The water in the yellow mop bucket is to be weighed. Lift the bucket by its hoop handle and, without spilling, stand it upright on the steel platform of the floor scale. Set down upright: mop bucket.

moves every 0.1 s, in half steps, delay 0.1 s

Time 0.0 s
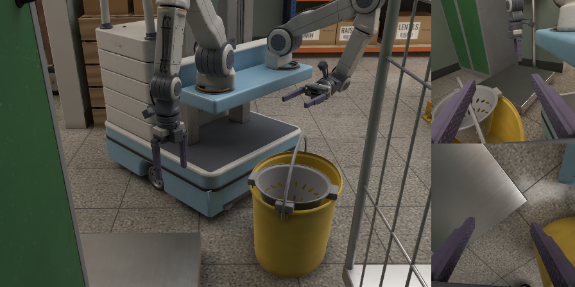C526 R465648507500600500572500570080e476516533 L560618567425507434434503575080e621542600

hold
R512496504502496500500 L500500502500502498500
R530492510504488500500 L498498504498504498500
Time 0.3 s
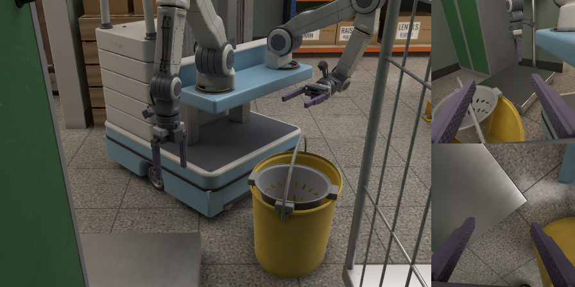C526 R465648507500600500572500570080e476516533 L560618567425507434434503575080e621542600

R554484519506480500500 L496498508494508496500
R570480525506472500500 L496496512492512494500
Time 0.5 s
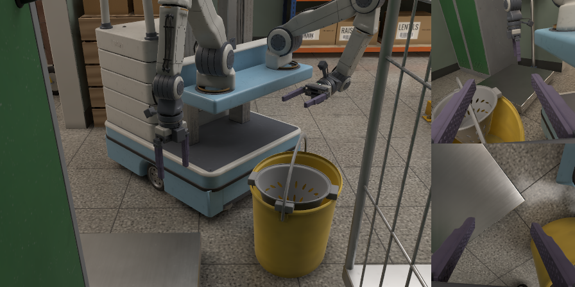C526 R467647508500600501569499572080e478516533 L560618567424507435435504576080e621541600

R584476529508464500500 L496496518490516490500
R593474533508458502500 L494494522488520488500
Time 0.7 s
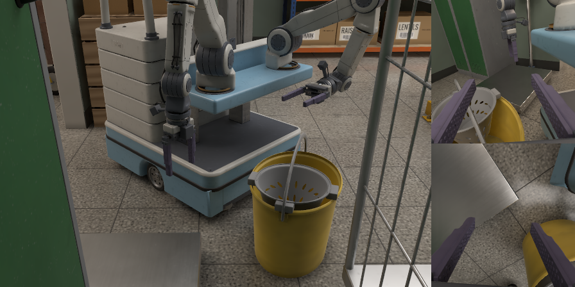C526 R473645510500600503564498577080e481514534 L560618568422507438438507578080e621541600

R597472534508454502500 L494494526486524486500
R597472534506452502500 L496496530484528484500
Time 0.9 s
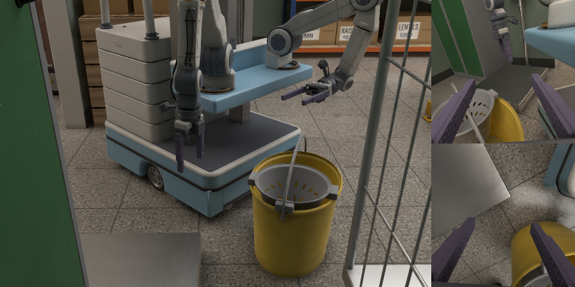C526 R480643512498600505554497584080e486512536 L559617570419508442443511581080e620540601

R593474533506450502500 L497498536482532482500
R590474531504450504500 L499500540482536480500
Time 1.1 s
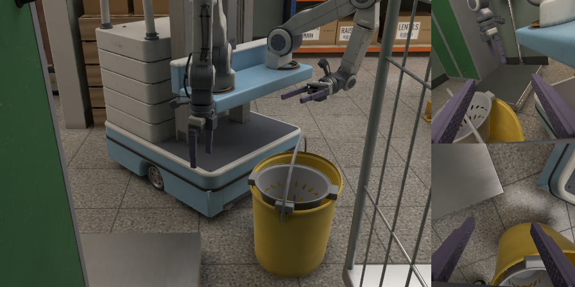C526 R488641515497600506543496590080e491510538 L559617572415509448450517585080e619538601

R586476529502450504500 L503502542482536478500
R584476527502448504500 L505504542482534478500
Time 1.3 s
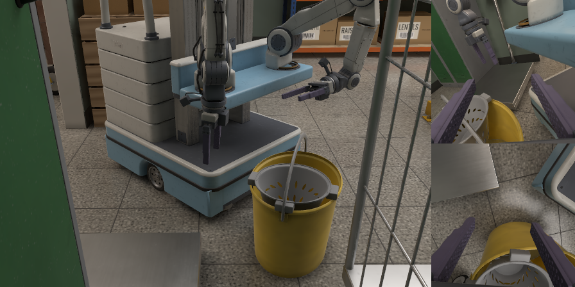C526 R495639518494600507530495595080e496509541 L559617576411512456459524588080e618536602

R580478523502448504500 L507506538484532480500
R580480521500448504500 L509508534486528482500
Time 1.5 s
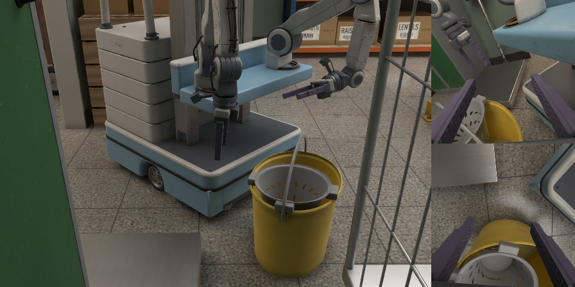C526 R501637520492599506516495599080e501507545 L559617579408515463469531590080e617534603

R578482519498450504500 L510508530488524484500
R578482519498450506500 L510506524490520486500
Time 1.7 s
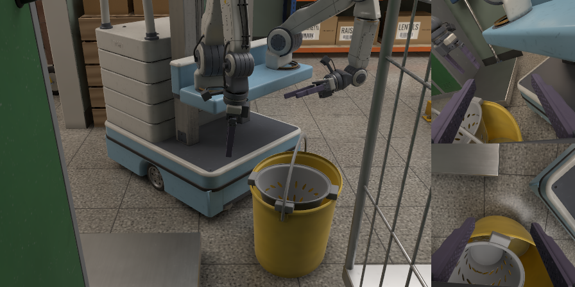C526 R507636521490599505502495600080e504506548 L560618582407519470478535591080e616533603

R576482521496450506500 L510506520492516490500
R574480521496450504500 L508504516494512492500
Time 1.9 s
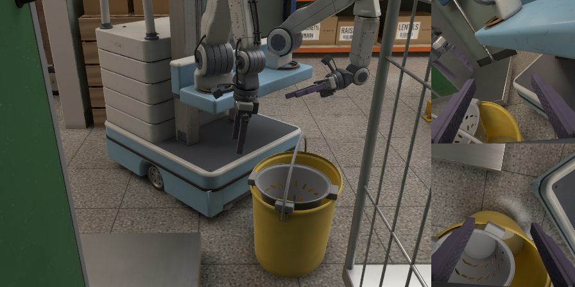C526 R513634523487599502489496599080e507506551 L561618583406521474484539591080e615532604

R574480525494450504500 L506504510496508494500
R574480523494450504500
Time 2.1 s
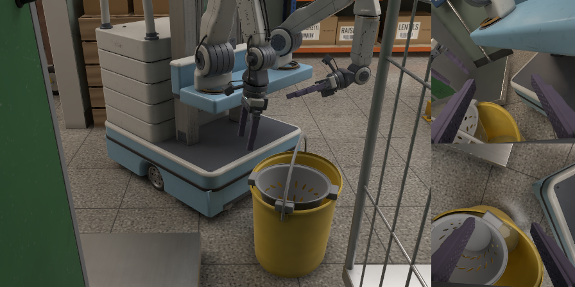C526 R519633525486599499475497597080e510505554 L561619585405523477488540591080e615531604

R576480523492450504500
R578480521492450504500
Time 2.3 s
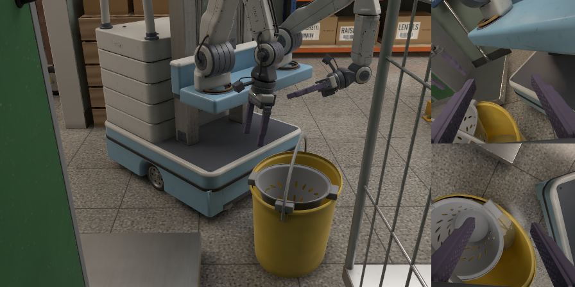C526 R525631527485599495462499593080e512504557 L562619585405524478489541591080e615531604

R580480521490450504500
R582480521490450506500
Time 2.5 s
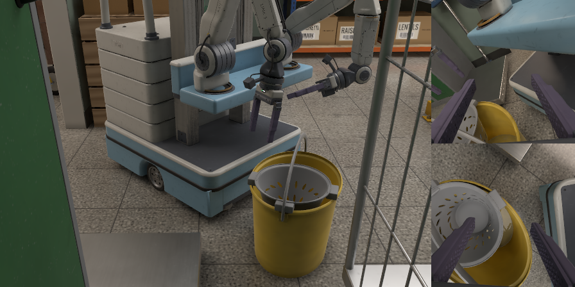C526 R531629528484598490450500586080e513504560 L562619585405524478489541591080e615531604

R582482521488450506500
R584482521486452508500
